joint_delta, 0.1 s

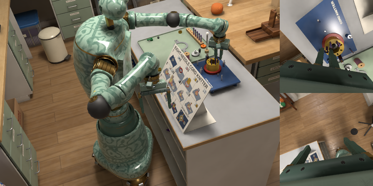R joints 156 77 -125 137 -146 147 -113, 345 -399 283, 10 -41 -91, -96 -26 1, 110. L joints 93 13 -74 47 114 -117 -38, 650 156 143, 1 0 -100, -94 34 -1, 17. Torso joints 282. Base. Camera 512 -1316 1241, -18 71 -68, 98 13 -12

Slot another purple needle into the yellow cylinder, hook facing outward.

R501500500501500501500500 L515505502507520477520500 B500500500
